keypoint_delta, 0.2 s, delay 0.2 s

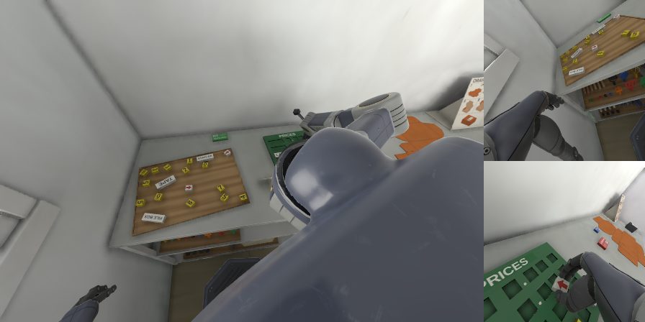R 359 638 644, -9 99 14, 85 1 52, 21, tips 16 29 124, 23 65 125, 6 65 125, -10 43 56, -22 42 50. L -326 552 -59, 0 100 0, 46 0 -89, 96, tips 15 12 123, 21 -106 124, 4 -106 125, -13 -107 122, -28 -104 102. Base. Head -47 52. Camera 706, 0 79 61, 100 0 0

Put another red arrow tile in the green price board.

R551517526523501520504500489t502520493i499491497m500490496r499500500l500500501 L500501500 B500500500 E500500
